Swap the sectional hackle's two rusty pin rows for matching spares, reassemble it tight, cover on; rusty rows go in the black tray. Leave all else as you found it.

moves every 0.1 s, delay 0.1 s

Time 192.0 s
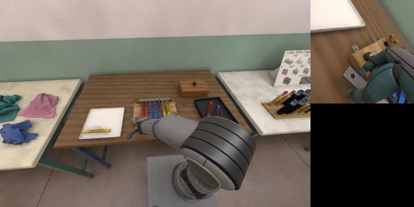C550 R474653326500600500463500593017t513519605i513560605m506537562e522551261 E496550

Rt500505500i500495500
Rt500505500i500495500
Ri500495500
Rt500501500i500498500
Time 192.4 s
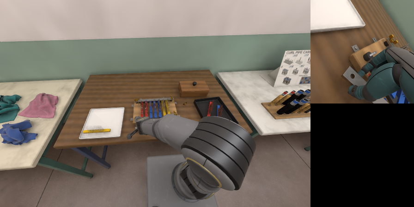C550 R474653326500600500463500593009t513524605i513555606m506537562e522551261 E496550

Rt501508498i501493498
Rt501515495i502486495m500500497
Rt502520493i503482493
R501498501
R501491501t502520493i503482493m500500497
R500482502500501500500e551499538
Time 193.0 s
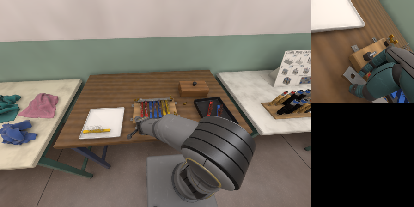C550 R474653326500600500463500593006t513526605i513553605m506537559e525550262 E496550

R499480510499505500500m500500497e539500533
R496481519499510500500e511502516
R493486528500514500500m500500497e502505525
R491492533501516500500
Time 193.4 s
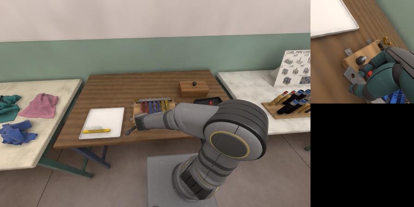C550 R473647329500600499470501595006t513526605i513553605m506537556e533551272 E496550

R493498535501516501500
R495500533500515500500m500501498
R497500524500512500500
R499499514
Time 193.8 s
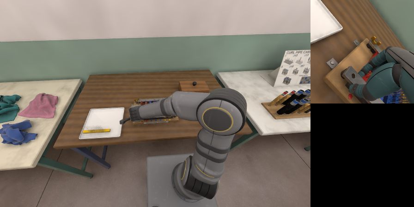C550 R470646340500600499488501599007t513526605i513553605m506537553e535556287 E496550

R500499505501503500500
hold
hold
hold
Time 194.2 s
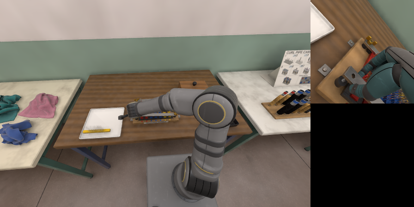C550 R470646343500600500492500600007t513526605i513553605m506538553e534556288 E496550

R501500500
R500502500
R500505499
R500506499
R501506500
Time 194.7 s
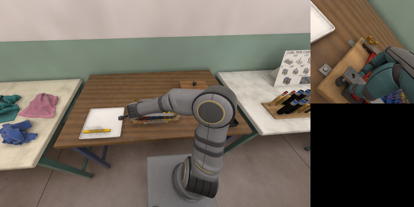C550 R470647342500600500492500600007t513526605i513553605m506538553e534557289 E496550

R501506500
R501506501
R501506500
R501506501
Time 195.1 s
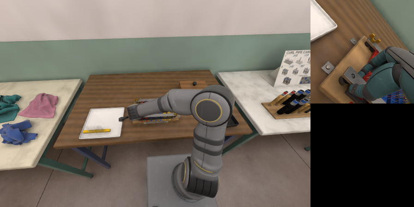C550 R470650342500600500492500600007t513526605i513553605m506538553e533557291 E496550

R501505500
hold
hold
hold
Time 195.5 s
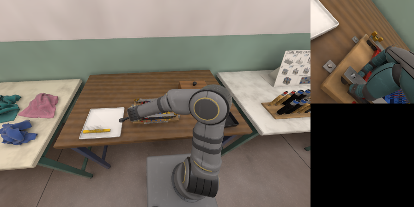C550 R470651342500600500492500600007t513526604i513553605m506538553e533558292 E496550

Rt501512496i502489496
R501499501t500502500i500498500
R501498501t500499500i500501500
R501494501t500498500i500501500
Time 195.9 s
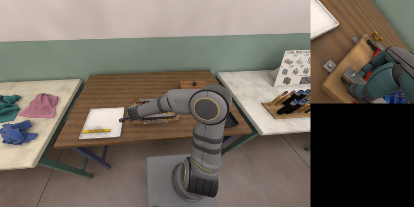C550 R470651343500600500492500600009t513525605i513555606m506538553e533558292 E496550

R503480501t500498500i500501500
R506463503t500498500i500502500e508487473
R516450506t500496500i500503500m500500501e510482458
R525447510m500499505e505482446
